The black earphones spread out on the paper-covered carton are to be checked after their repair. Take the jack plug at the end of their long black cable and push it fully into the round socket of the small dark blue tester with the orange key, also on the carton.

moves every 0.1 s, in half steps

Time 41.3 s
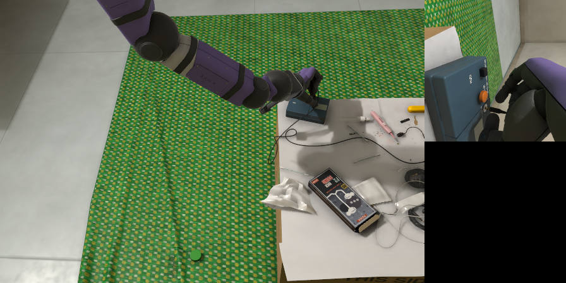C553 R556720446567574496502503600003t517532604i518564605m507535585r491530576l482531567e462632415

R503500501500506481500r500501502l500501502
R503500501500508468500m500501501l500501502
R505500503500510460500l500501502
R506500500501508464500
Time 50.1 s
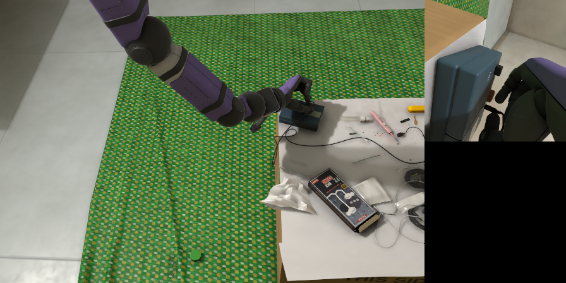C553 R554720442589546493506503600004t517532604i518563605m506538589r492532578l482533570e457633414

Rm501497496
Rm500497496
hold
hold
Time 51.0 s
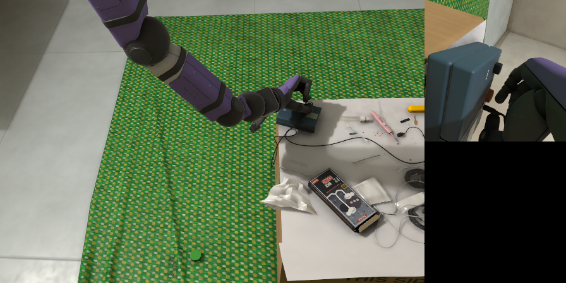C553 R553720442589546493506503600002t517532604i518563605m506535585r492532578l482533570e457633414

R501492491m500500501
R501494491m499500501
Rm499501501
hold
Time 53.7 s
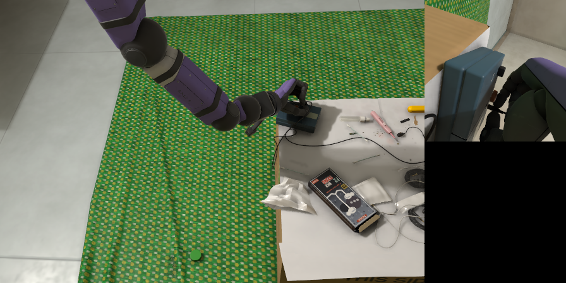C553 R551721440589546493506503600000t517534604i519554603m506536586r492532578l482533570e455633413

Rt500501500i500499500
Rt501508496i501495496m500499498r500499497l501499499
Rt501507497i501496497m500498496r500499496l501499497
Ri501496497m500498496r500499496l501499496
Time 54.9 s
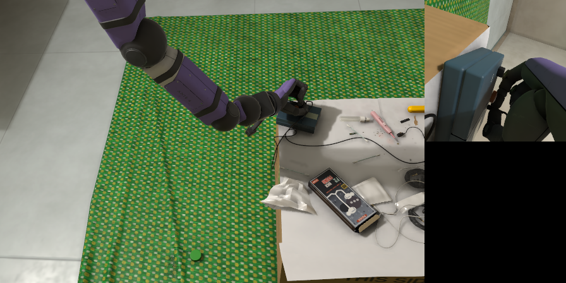C553 R551721440589546493506503600000t518539604i522552603m506534580r492530572l483531564e455633413

R497508499i500491494m501499498
R497508499t501509495i501491494m501500498l501500499
R497508499i502491494r500500497
R496508499t502510494i502490493m500500498l501500499
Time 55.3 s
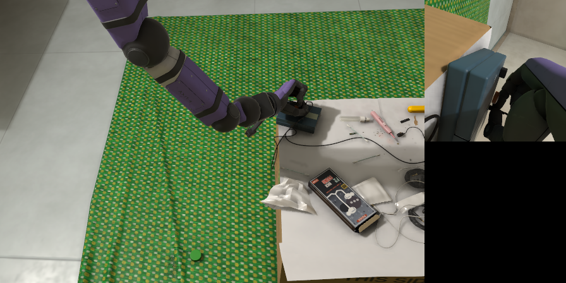C553 R550721440589546493506503600000t517539603i520552602m507533577r492530570l483531562e457633412

hold
Rt503511493i503489492m500500498r499500497
hold
Rt503512492i503488491r499500497l501500499
Rt503513492m500499498
hold
Rt503514491i503487490r500500497l501500499
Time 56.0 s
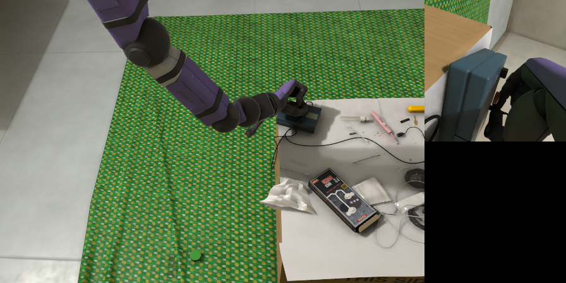C553 R550721440589546493506503600000t516539603i520552602m507533574r492530567l483531560e457633412

R496508499
R495508497t503515490i503486489m500500498r500500497
hold
R495508497t504516489i504485487m500500498r500500497l500500499
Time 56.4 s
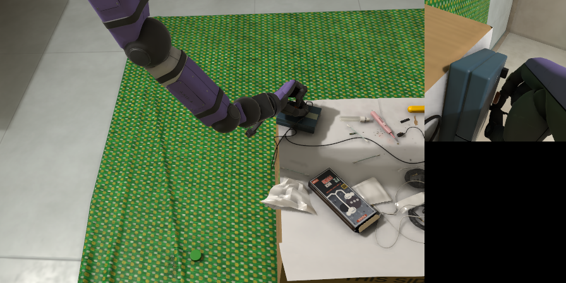C553 R550721440589545493506503600000t516539603i520552602m507533572r492529565l483531558e457633412

hold
hold
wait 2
R497504499m500500498l501500500
R498498501i504485488m500500499
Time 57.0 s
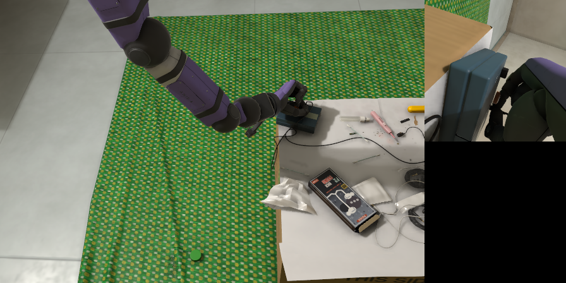C553 R550721440589546493506503600000t516539603i520552602m507533570r492529564l482531557e457633412

R498496501t503511494i502491492m500500503r499500502l501500502
R500494500499500498500t502501498i500502499m499502511r499499506l500500505
R502494499t500494500i498511502m499503514r499501508l500501511
R502494499i498512503r500501506l500501507
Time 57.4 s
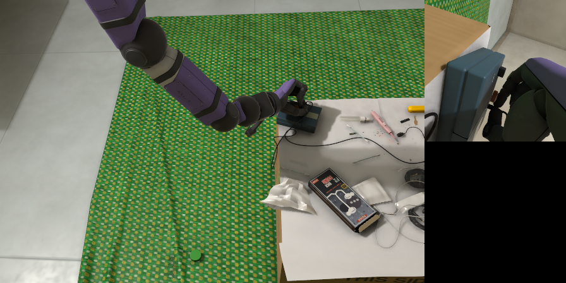C553 R550720439589545493506503600000t517537603i519558603m506535582r492530571l482531564e455633413

R498492501t500492502i498511503m500502507r500501504
R492486501t500496501i499504501m500501503r500501503l500501502
R482480502r500501503l500501502
R469472502i500499500r500501503l500501502
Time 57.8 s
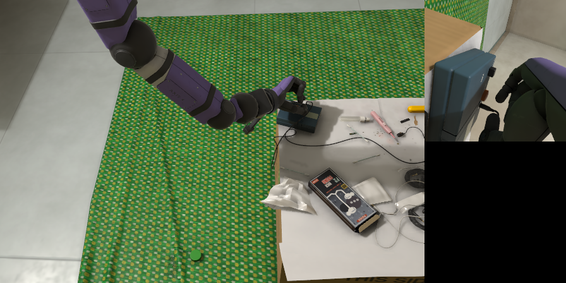C553 R548717440589545493506503600004t517531604i518564605m507536586r492531575l482532567e449635414

R451460503t500501500r499501503l500501502
R436448504l500500503
R430438506r500500501
R436438504
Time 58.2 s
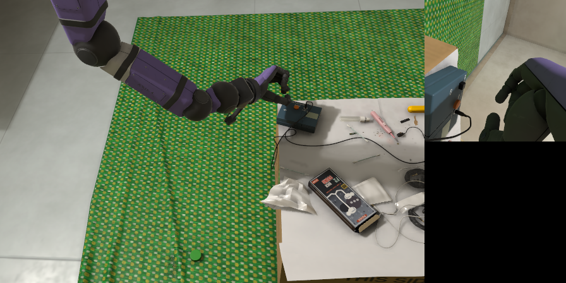C553 R536707441589546493506504600003t517532604i518564605m507536586r491532578l482532570e429636419

R463456502
R487482500
hold
hold
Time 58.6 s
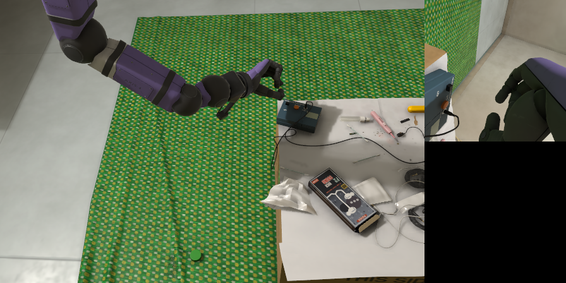C553 R533703441589545493506503600003t517532604i518564605m507536586r492531578l482532570e422635422

hold
hold
hold
hold
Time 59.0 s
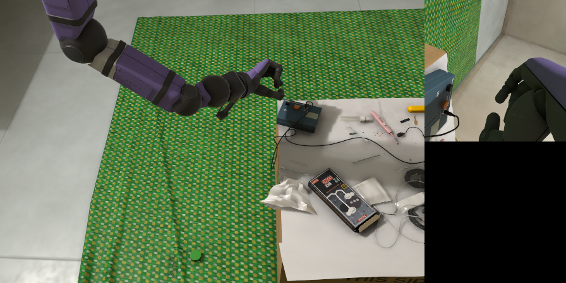C553 R533703441589545493506503600003t517532604i518564605m507536586r492531578l482532570e422635422

hold
hold
hold
hold
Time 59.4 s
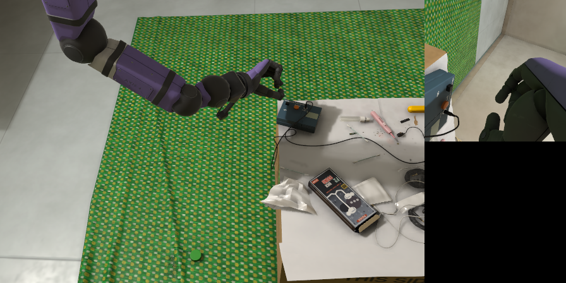C553 R533703441589545493506503600003t517532604i518564605m507536586r492531578l482532570e422635422

hold
hold
hold
hold
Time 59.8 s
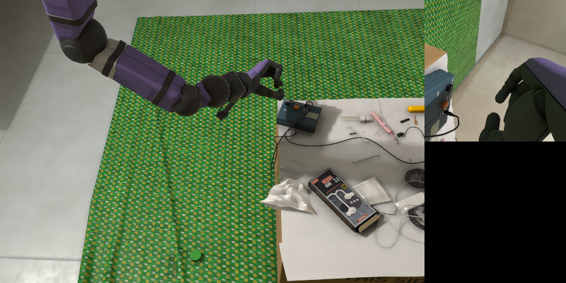C553 R533703441589545493506503600003t517532604i518564605m507536586r492531578l482532570e422636422

done
